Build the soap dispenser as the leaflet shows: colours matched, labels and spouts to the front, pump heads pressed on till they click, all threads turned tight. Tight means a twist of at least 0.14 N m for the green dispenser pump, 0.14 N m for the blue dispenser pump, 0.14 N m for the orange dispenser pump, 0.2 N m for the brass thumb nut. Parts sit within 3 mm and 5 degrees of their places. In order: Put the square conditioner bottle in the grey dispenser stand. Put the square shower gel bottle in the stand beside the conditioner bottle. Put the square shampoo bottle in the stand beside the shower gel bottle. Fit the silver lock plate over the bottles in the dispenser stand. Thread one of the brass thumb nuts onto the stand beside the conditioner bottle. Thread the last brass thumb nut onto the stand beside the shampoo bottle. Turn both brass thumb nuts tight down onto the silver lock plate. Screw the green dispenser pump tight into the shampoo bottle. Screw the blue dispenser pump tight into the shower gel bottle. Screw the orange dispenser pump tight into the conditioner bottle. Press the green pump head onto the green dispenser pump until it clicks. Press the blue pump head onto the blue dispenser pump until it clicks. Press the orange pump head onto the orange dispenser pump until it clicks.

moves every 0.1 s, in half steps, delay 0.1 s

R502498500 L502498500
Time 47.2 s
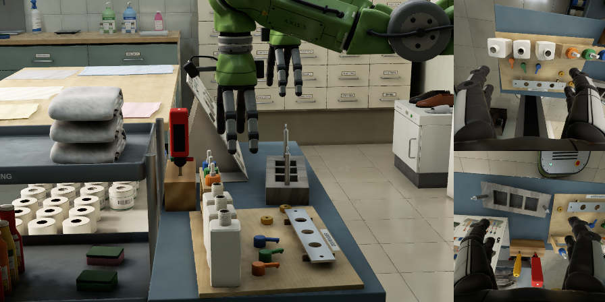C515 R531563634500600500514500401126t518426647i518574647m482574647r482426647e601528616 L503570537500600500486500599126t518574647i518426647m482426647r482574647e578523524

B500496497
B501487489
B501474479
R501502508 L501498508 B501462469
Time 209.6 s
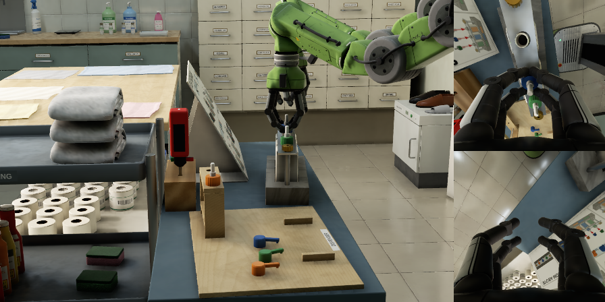C515 R544588724500600500430500428030t519477646i518523647m482523647r482477647e601547677 L534592648500600500596500473000t520506645i518493645m482493645r482508645e586544592

hold
Lt499492496i500513494m500513494r500487494
Lt499491496i500514493m500515493r500485493
R501498497 L501502497500508500500t499490495i500516492m500516492r500483492
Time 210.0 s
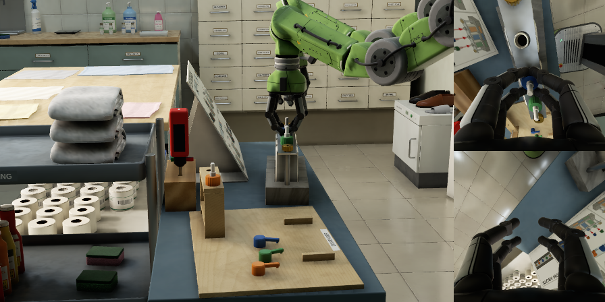C515 R544588724500600500430500428030t519477646i518523647m482523647r482477647e601547677 L534593648500600500596500473000t520506645i518493645m482493645r482508645e586544592

L501502497500548500500
L503502497500592500500
L503502497500614500500
L503502497500618500500
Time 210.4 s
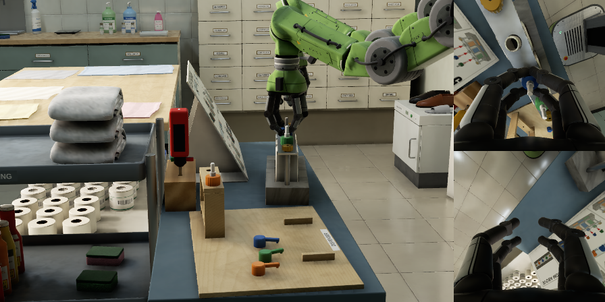C515 R544588724500600500430500428030t519477646i518523647m482523647r482477647e601547677 L534593648500600500582500443000t520506645i518493645m482494645r482508645e586544592

L503502497500618500500
L501502497500620500500
L501502497500620500500
L503502497500618500500
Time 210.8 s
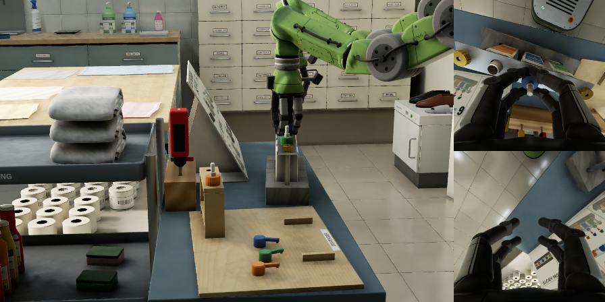C515 R544588724500600500430500428030t519477646i518523647m482523647r482477647e601547677 L534593648500600501512501401000t520505645i518493645m482494645r482508645e586542592

L502502495498618501500
L500502496498620501500
L501502497500618500500
L501502497500618500500
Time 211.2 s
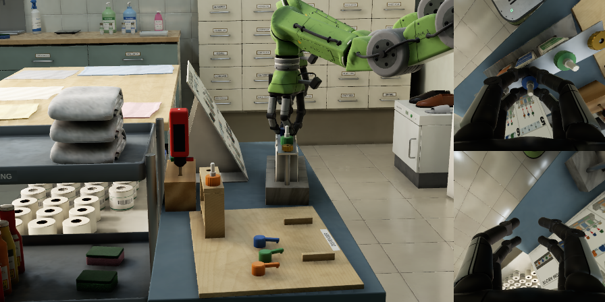C515 R544588724500600500430500428030t519477646i518523647m482523647r482477647e601547677 L534593648500600500432500426000t520505645i518493645m482494645r482508645e586540592

L500502496500618500500
L500502496500620500500
L501502497501618502500
L501502497501620502500
